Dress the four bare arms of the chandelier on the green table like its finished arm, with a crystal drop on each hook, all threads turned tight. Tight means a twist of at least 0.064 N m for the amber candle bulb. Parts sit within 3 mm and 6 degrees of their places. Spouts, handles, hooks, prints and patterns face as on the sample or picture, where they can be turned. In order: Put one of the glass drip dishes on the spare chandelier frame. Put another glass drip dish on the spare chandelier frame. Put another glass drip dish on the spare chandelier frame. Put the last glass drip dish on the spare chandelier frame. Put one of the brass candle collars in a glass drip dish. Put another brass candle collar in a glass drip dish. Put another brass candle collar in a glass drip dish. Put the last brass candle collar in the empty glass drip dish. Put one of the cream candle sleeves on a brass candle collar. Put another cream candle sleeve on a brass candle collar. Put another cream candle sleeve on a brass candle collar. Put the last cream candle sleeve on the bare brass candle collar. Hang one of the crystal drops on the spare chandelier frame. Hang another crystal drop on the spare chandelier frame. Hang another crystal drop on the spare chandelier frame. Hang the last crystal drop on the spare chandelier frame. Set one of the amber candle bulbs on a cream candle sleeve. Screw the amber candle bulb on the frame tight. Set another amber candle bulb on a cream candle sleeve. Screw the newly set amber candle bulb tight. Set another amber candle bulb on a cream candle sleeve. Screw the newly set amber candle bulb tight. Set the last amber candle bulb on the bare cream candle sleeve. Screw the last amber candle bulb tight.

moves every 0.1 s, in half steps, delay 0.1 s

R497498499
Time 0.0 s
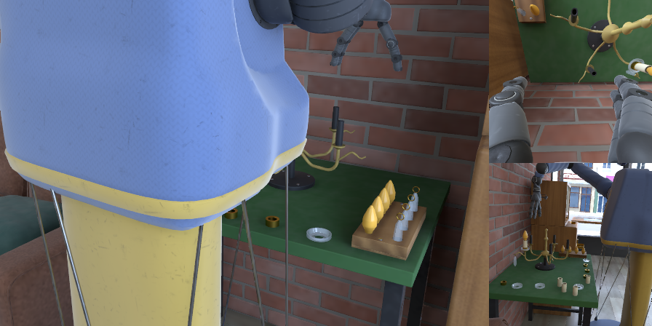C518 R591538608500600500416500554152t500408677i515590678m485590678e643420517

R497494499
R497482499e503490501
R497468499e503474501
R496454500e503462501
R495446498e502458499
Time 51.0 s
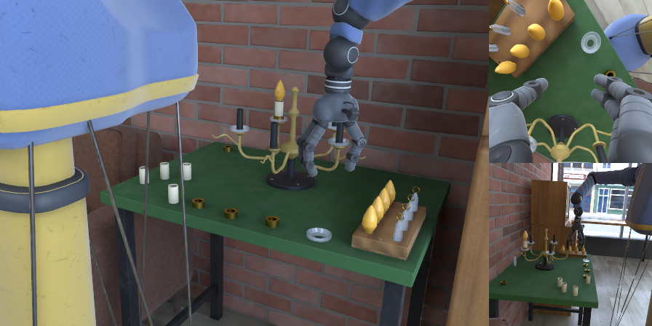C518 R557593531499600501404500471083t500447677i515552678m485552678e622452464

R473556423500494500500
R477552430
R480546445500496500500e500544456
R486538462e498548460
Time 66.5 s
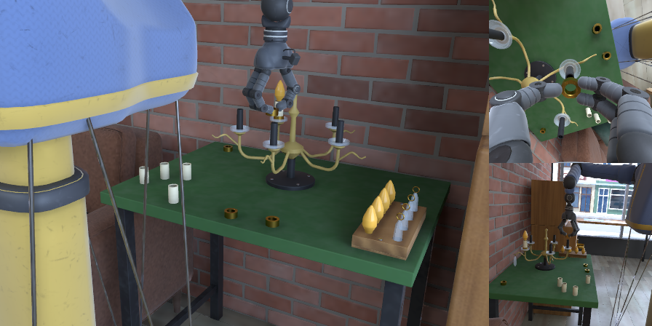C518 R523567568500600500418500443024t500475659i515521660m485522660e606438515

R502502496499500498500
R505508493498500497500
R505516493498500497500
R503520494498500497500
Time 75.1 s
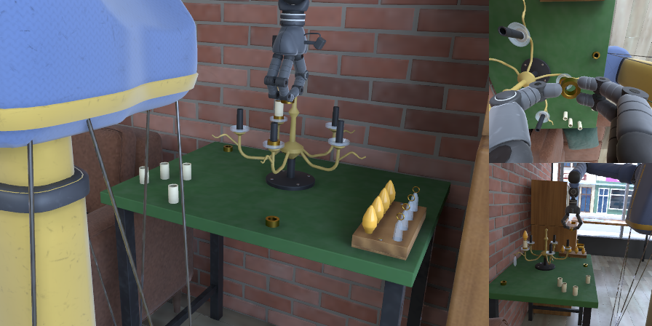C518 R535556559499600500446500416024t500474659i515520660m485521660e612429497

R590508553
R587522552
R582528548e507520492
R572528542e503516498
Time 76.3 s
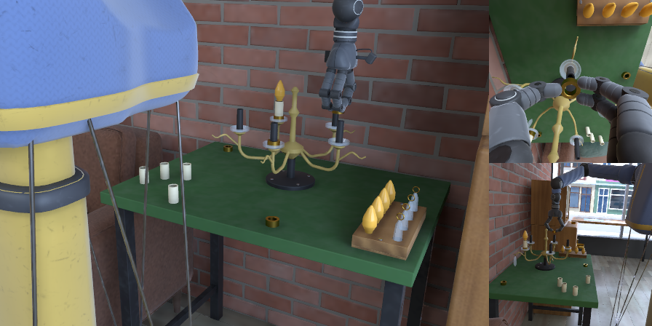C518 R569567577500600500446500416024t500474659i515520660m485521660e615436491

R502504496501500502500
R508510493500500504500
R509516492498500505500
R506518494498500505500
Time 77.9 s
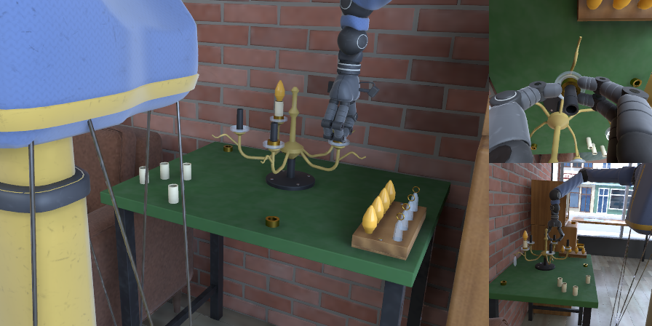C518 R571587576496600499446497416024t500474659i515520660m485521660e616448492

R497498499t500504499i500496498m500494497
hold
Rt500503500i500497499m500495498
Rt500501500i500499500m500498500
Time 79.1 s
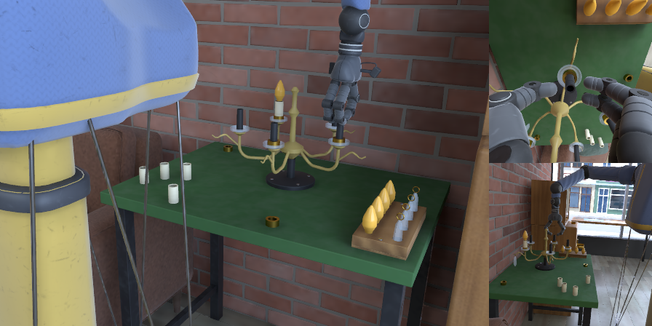C518 R571573576496600500446498416045t500465660i515532660m485532661e617440489

R459466459t500500499e503488477
R440482439e506496474
R429492427e505500476
R424506423499500498500
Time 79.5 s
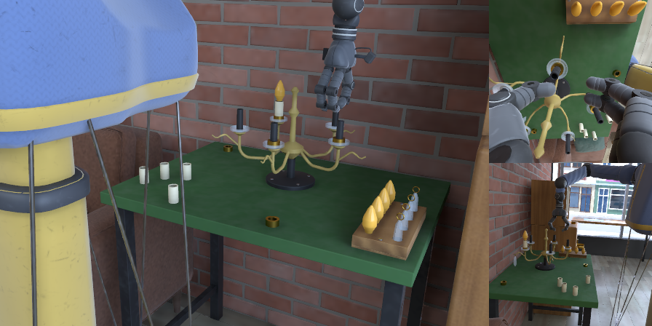C518 R563565568496600500446498416048t500464659i515534660m485535661e617436484

R424522423
R429542427
R437556432e502540508
R440568439499500498500
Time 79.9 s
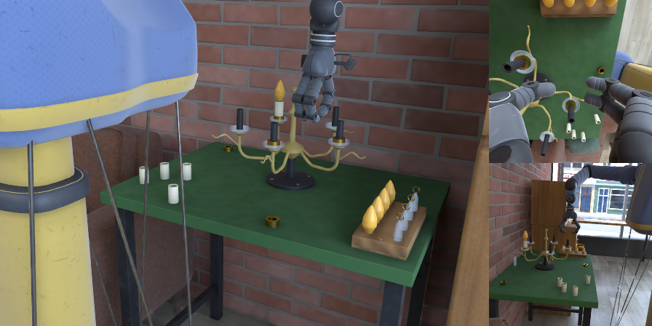C518 R548570552497600500446499416048t500464659i515534660m485535661e618440482

R443574445
R450582448
R454584450
R455586452502500499500
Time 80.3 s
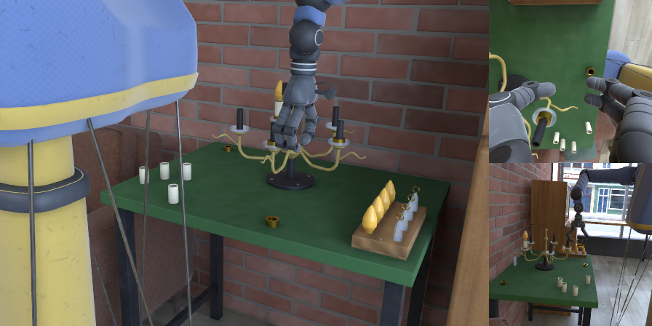C518 R537586540498600499446499416048t500464659i515534660m485535661e618451488

R456586454e491570521
R458582457e488566520
R461576464499500498500e493572513
R470564471e498582488
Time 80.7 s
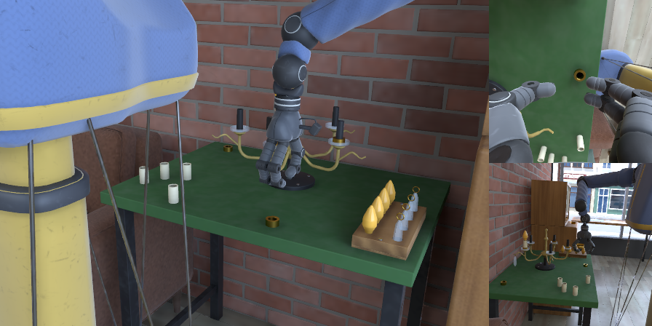C518 R528604531499600500446500416048t500464659i515534660m485535661e616466494

R478550478502500499500e499576470
R489536485e501552469
R495522496e501526481
R498508501e501510486
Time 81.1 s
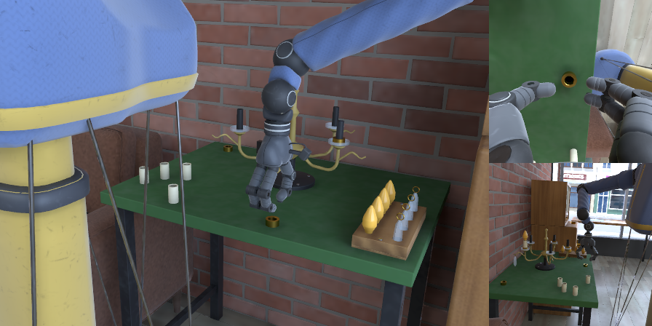C518 R524616526500600500446500416048t500464659i515534660m485535661e615481493

R496500500e503502489
Re503500489
hold
R499500498t500504500i500496500m500496500
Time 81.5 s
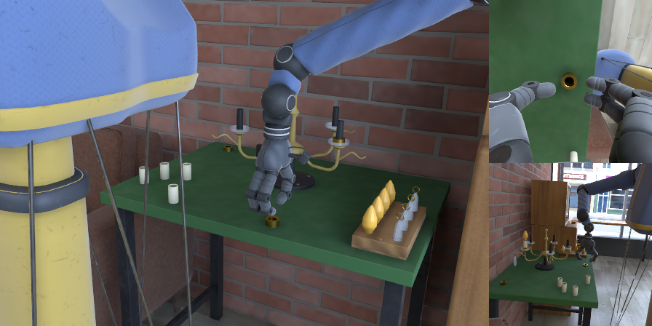C518 R524618526500600500446500416048t500464659i515534660m485535661e615483493

R498512501i500495500m500495500
R498526501t500504500i500495500
R498532501t500506500i500495500m500494500
R498532501499500498500i500495500m500494500
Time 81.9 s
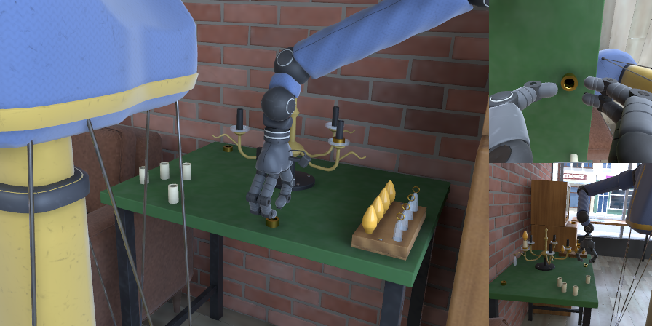C518 R524621526500600500446500416041t500468659i515530660m485531660e614485492

R498526501t500504500i500495500
R498518501t500503500i500495500m500494500
Ri500495500m500495500
R497500499t500503500i500495500m500494500
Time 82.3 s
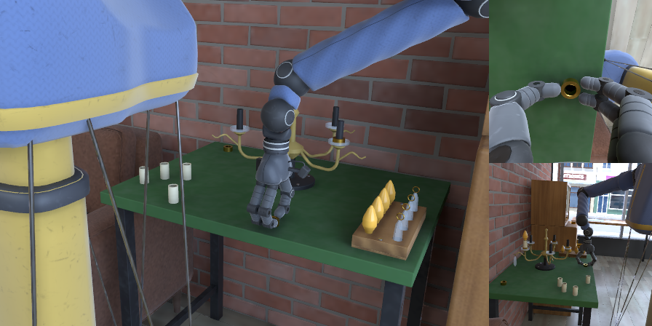C518 R524627527500600500446500416029t500473659i515525660m485525660e613489493

Rt500498500i500495500m500500499
Ri500495500m500501499
Ri500495500
Rt500503499i500500499m500498499
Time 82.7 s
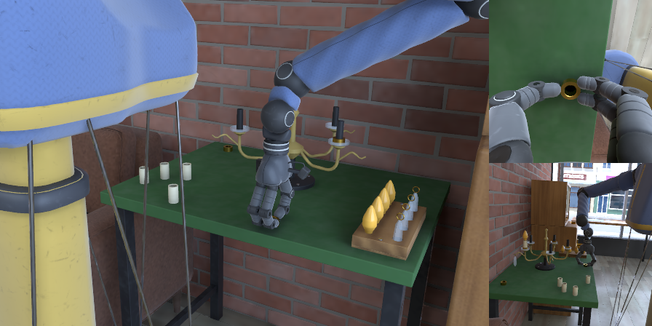C518 R524627527500600500446500416027t500472659i515519660m485523660e613489493

Rt500506498i500500499m500496499
Rt500505498
Ri500499499
Rm500496499
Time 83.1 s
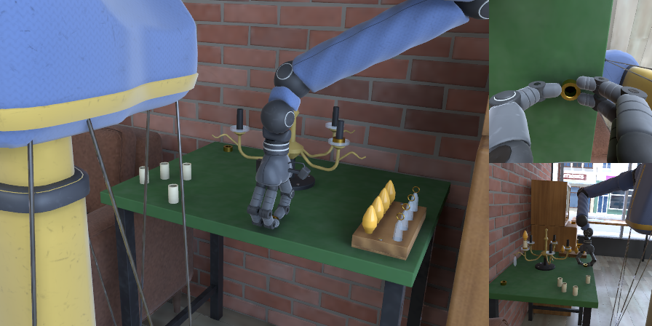C518 R524627527500600500446500416025t500474658i515519660m485523660e613489493

R497494499
R497484499t500503499
R498470501
R500446504
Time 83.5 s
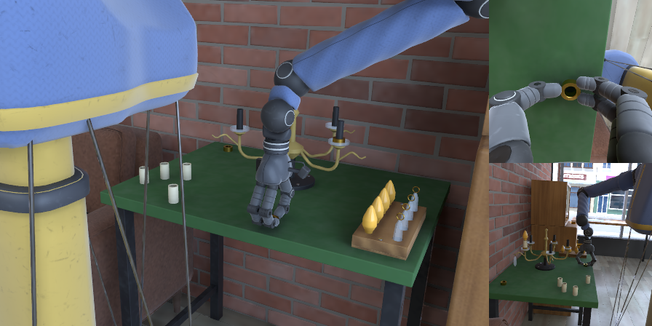C518 R524626527500600500446500416024t500474658i515518659m485523660e613489492

R502426512m500495498e512446498
R513416532i500498500e511432503
R523416553t500504499e510426506
R532422569i500498499e509428504
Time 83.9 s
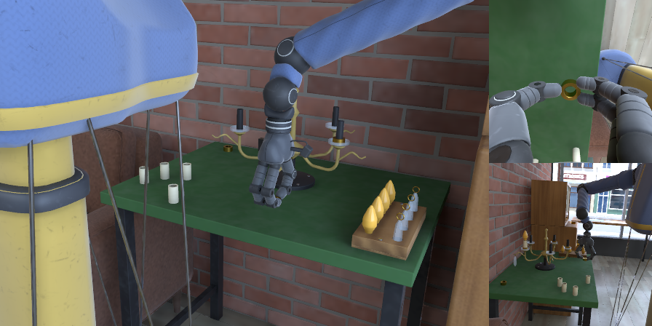C518 R526612530500600500446500416024t500474658i515518660m485523660e615479493

R537426578t500506499i500497499m500493498e506432503
R538432580t500506498e506438503
R539434581e503444505
R540438583e498450505
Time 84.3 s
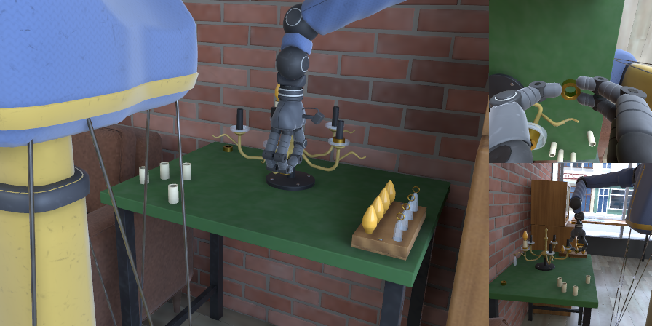C518 R533597545500600500446500416023t500474659i515518660m485523661e616464495

R539438586e495454512
R539442586e494454515
R541448585e495464512
R544444590e493466516
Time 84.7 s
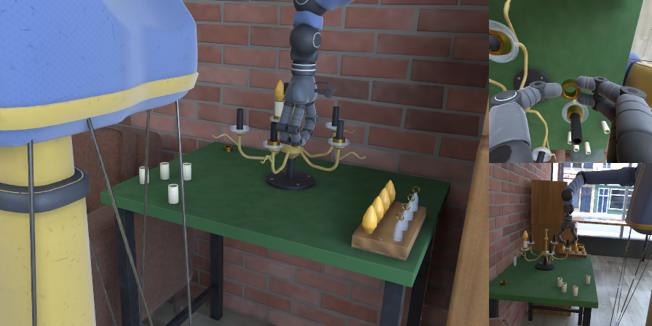C518 R542585563500600499446499416023t500474659i515518660m485522661e615454499

R543454588e491470521
R543454593e488472527
R543458593e483476535
R543464593e483480535
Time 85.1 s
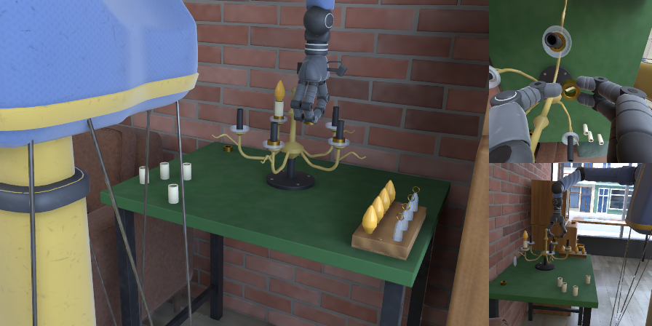C518 R552574582500600500446499416023t500474659i515518660m485522661e612446504

R545464596e482486538
R545468596e477488545
R547474595e473488550
R544478590
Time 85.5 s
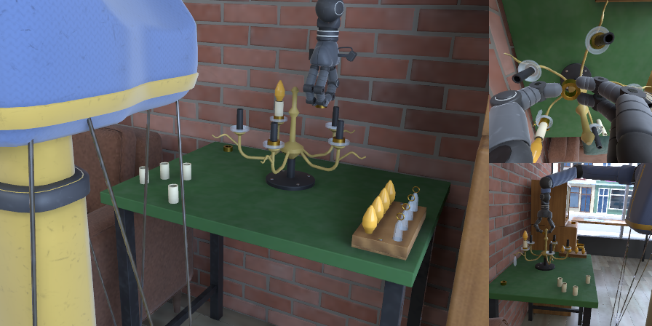C518 R562567603500600499446499416023t500474659i515518660m485522661e607442513

R539480581
R530488566t500505498m500493496
R523500549
R512510525
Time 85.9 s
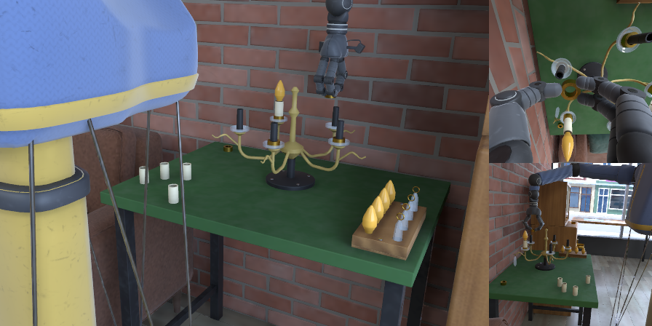C518 R571564620500600499446499416023t500474659i515518660m485522661e601441523

R502514508
R497508499
hold
hold
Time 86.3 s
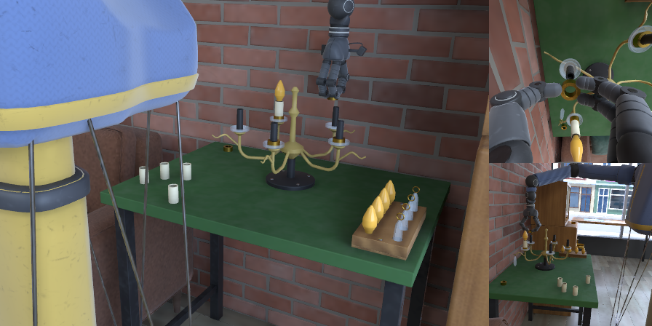C518 R573567624500600499446499416023t500474659i515518660m485522660e600443526

hold
R497498499
R501500497
R508506493
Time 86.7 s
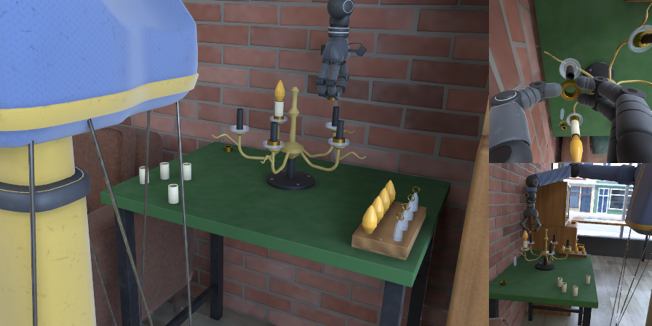C518 R573567624500600500446500416023t500474659i515518660m485522660e600443526

R511512491
R513518490
R509520495
R502518496
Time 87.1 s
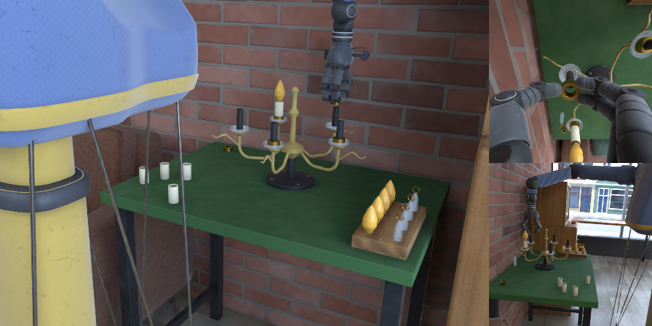C518 R576570622500600500446500416023t500474659i515518660m485522660e601445524

R497520499
R495524498e498516505
R495534498e496518509
R497544499
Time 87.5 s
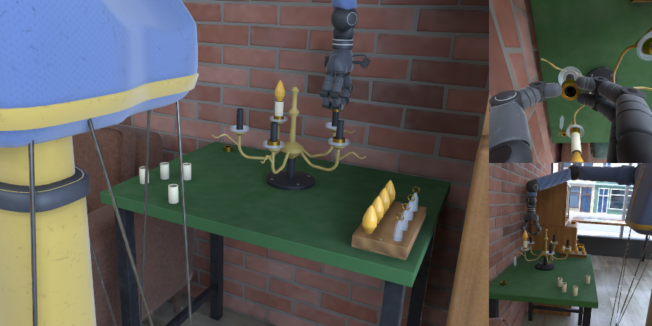C518 R576576622500600500446500416023t500474659i515518660m485522660e601448525

R497548499
R497540499
R497530499
R497516499
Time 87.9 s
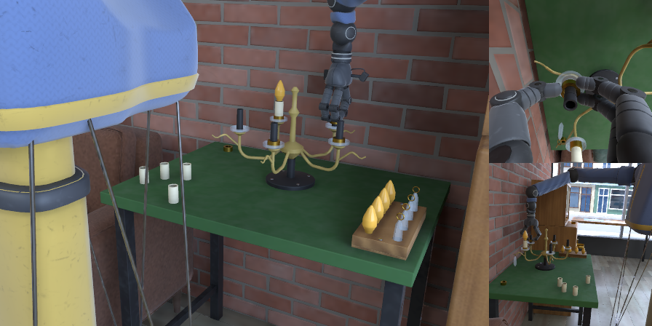C518 R576586622500600499446499416023t500474659i515518660m485522660e600453527

R496506498
R496502498
hold
hold
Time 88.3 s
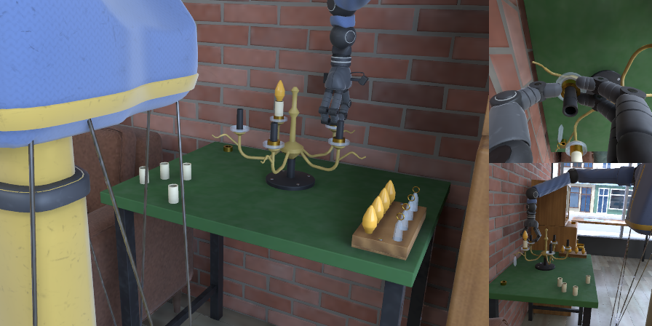C518 R576587622500600500446500416023t500474659i515518660m485522660e600455527

R497498499t500503499i500499500m500496499
R497494499t500500501i500499500m500499500
R497486499t500498500i500502500m500501500
R497470499t500497500i500503500m500503500
R497442499t500496500i500505500m500504500
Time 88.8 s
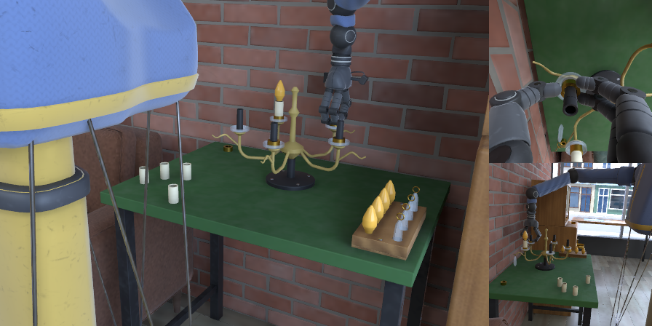C518 R576587622500600500446500416025t500473660i515518660m485523661e600454527

R497416499t500493500i500512500m500508500
R498398501t500492501i500514500m500509500e501444490
R492396502t500494500e497444495
R474406515e489456509
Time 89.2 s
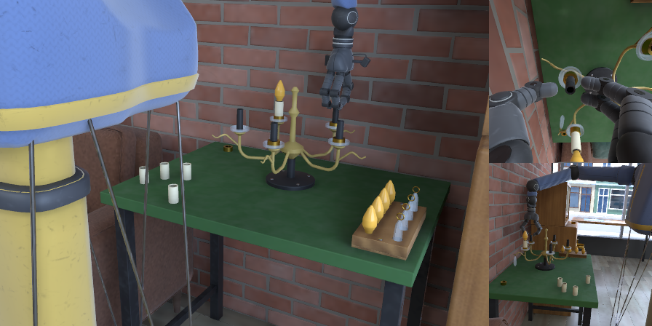C518 R576571622500600500446500416041t500466660i515529660m485530661e602445524

R454426528498502501500t500500499e476462527
R432442546e454448553
R417452556500504500500e443454566
R408458561500504500500e441474570
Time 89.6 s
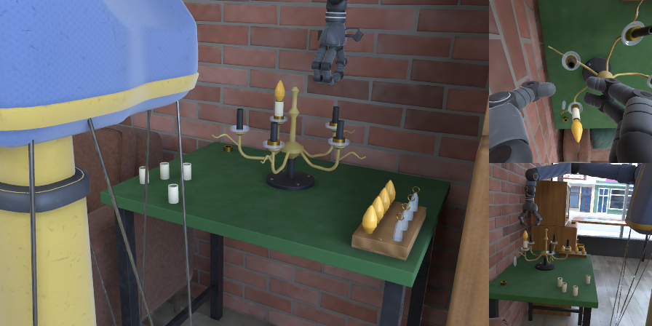C518 R568555627500600500445500416048t500464659i515534660m485534661e597434529

R407468559500506500500e441492570
R406476562500506500500
R404488561500506500500
R404500561500506500500
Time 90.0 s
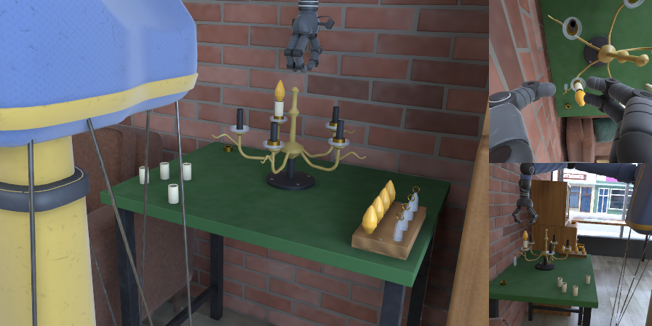C518 R549548641500600500442500419048t500464659i515534660m485534661e584430543

R405512563502506499500
R405524560502506499500e428528568
R408536557500506500500e424536568
R412544556500506500500e424544564
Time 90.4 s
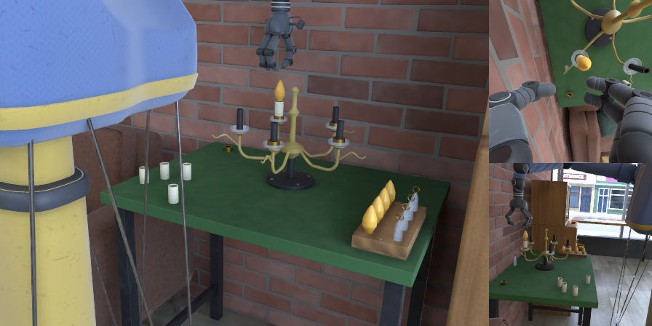C518 R529551654500600500438500421048t500464659i515534660m485534661e569434558

R416552554503506501500e423552562
R419560552503508501500
R422566549502506499500
R425572547502506499500
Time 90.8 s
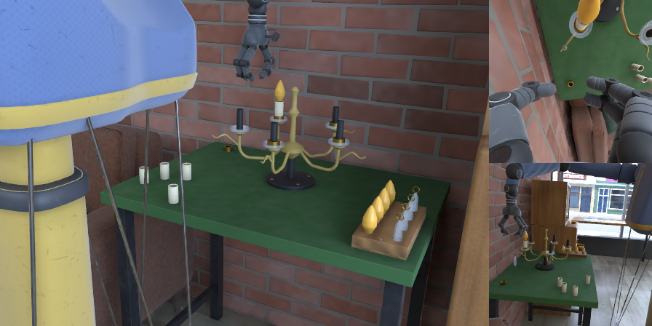C518 R512562666499600499434499425048t500464659i515534660m485534661e553443571

R429576545502506499500
R438584540502506499500
R447592532503506498500
R461600524504506500500
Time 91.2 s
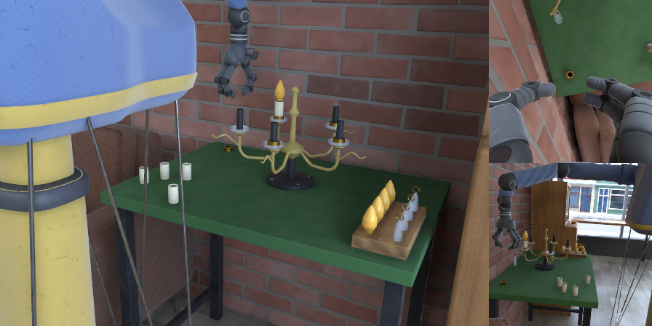C518 R497579676500600499431499427048t500464659i515534660m485534661e535457580

R474604515503506501500
R487604505502506499500
R494600501502504499500
R499584498502504499500
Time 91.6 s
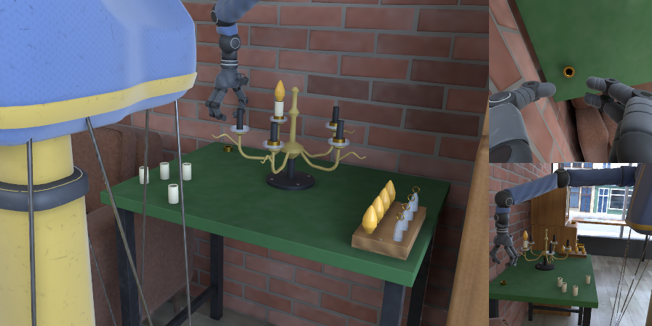C518 R491601680499600499428499431048t500464659i515534660m485534661e523474584

R499566498
R501544497502502499500
R501526497
hold
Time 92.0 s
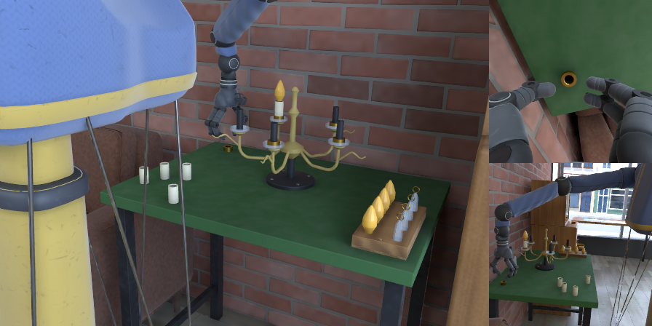C518 R491616680499600499427499432048t500464659i515534660m485534661e517485584

R499500498
hold
hold
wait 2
R500496496
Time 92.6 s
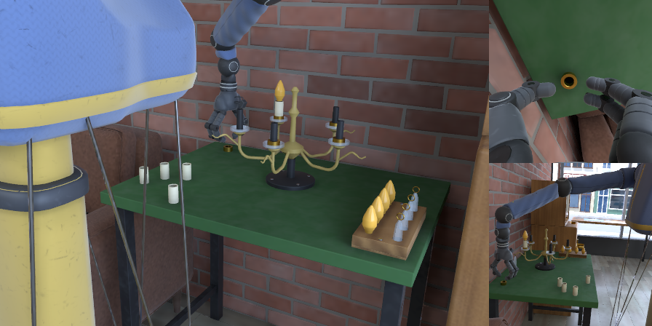C518 R491618680500600500426500432048t500464659i515534660m485534661e516486584

hold
hold
hold
R499512498t500504500i500495500m500496500
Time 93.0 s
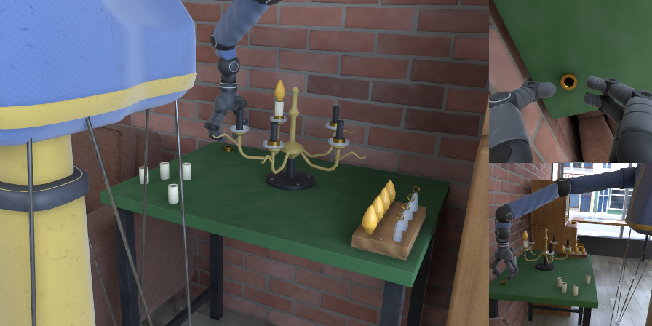C518 R491618680500600500426500432048t500464659i515534660m485534661e517486584

R500526500
R500534500502500499500i500495500m500496500
R502532499t500506500i500495500m500494500
R501524497i500495500
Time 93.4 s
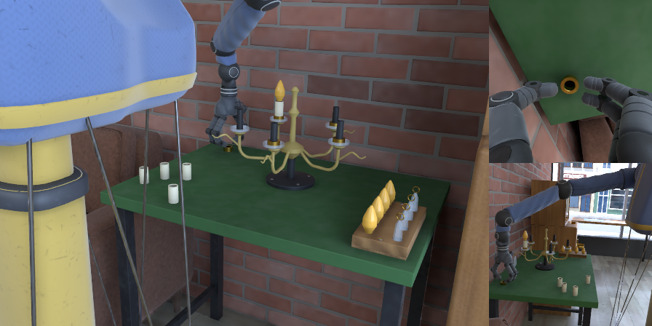C518 R491623680500600500426500432039t500468659i515529660m485530661e514490584

R499514498i500495500m500494500
R498506497t500503500i500495500m500494500
Ri500495500m500494500
Rt500503500i500495500m500494500
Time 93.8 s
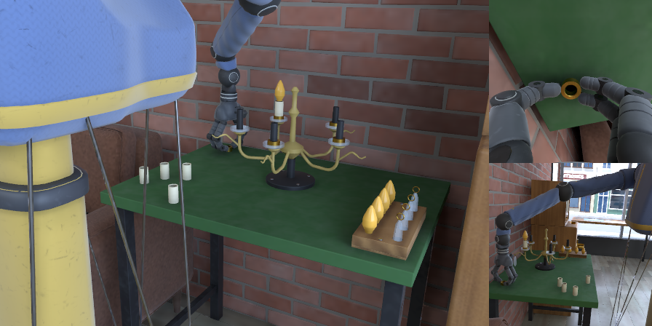C518 R491627680500600500426500432028t500473659i515524660m485523661e512493583

Rt500498500i500495500m500500499
Rt500500499i500499500m500499499
Rt500502498i500499499m500497498
Rt500505498i500499499m500496499
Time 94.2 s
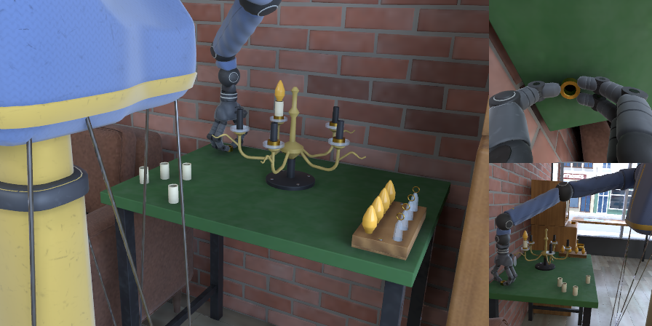C518 R492627680500600500426500432026t500472659i515520661m485522660e512493583

R498498497
Ri500497499m500496499
Rt500504499
R498496497
R499486498
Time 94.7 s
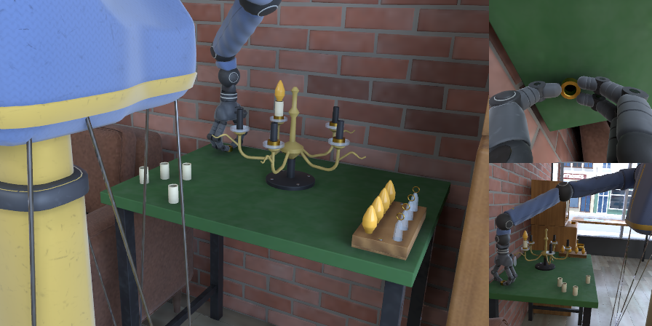C518 R491627680500600500426500432025t500474658i515520660m485521660e512493583

R500472496
R502452478
R506436458
R510424437
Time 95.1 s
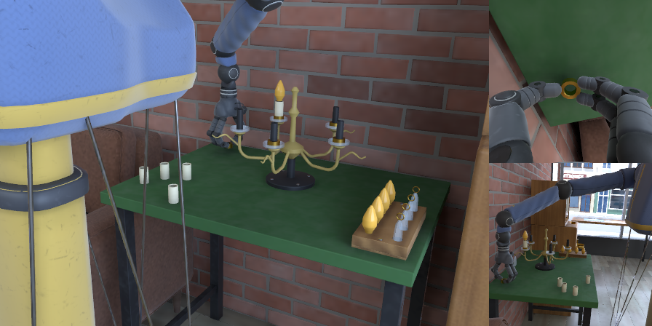C518 R491622679500600501426501432025t500474659i515520660m485521661e518488583

R510424421t500505498i500496498m500495498
R509424414
R508426413
R508426413e582452463
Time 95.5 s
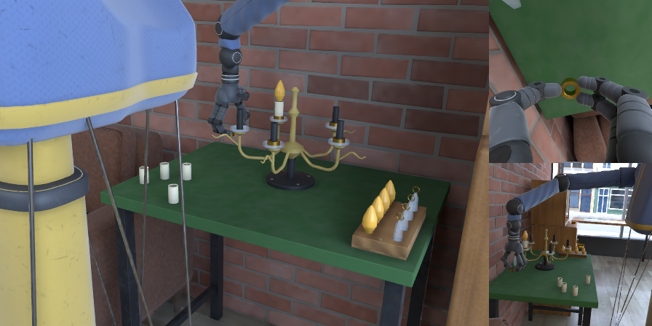C518 R493606664501600502426502432024t500474659i515520660m485521661e542476576

R511428413e575452462
R510428412e570454461
R510428412e566456458
R508430413e559452462
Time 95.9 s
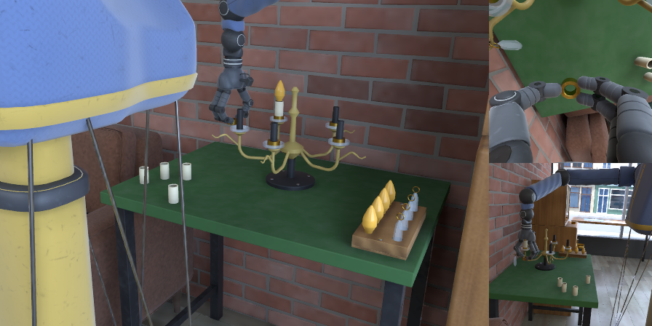C518 R496591646500600502426502432024t500474659i515520660m485521661e560464568

R509428414e547424464
R507432411e540422466
R510432412e544440459
R508436417e546458456
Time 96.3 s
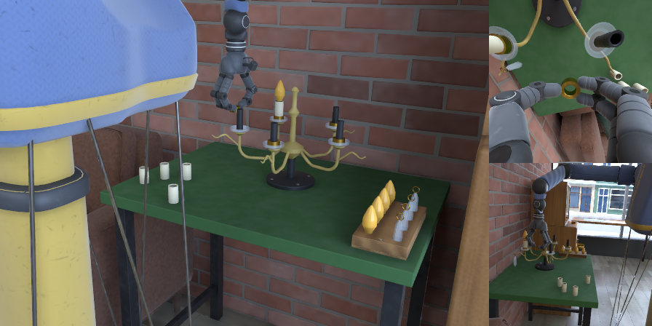C518 R498577628500600502426502432024t500474659i515520660m485521661e571450559

R508448424e541470459
R506458441e529474470
R503476452
R500496472
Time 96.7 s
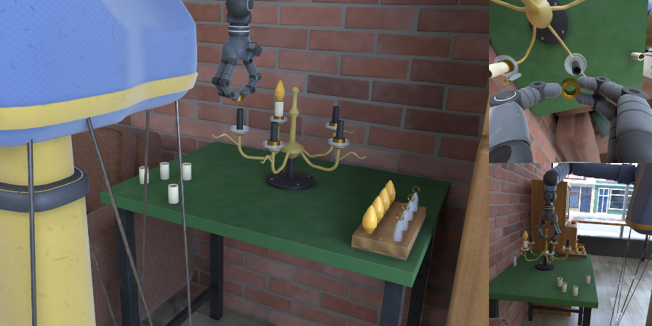C518 R500566612500600502426501432024t500474659i515520660m485521661e580442550

R499508489
R496508498
R497502499498500501500
hold
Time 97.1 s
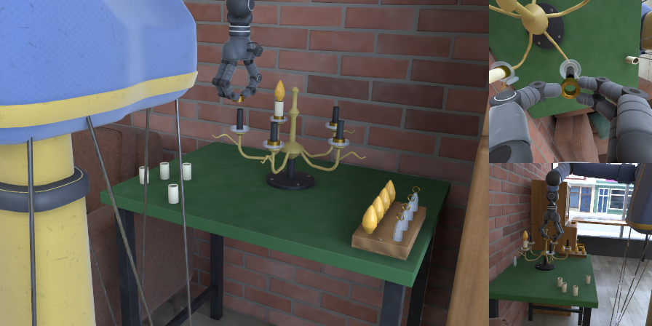C518 R501567609500600501426501432024t500474659i515520660m485521661e581442549

hold
hold
hold
R496498500
R494498501
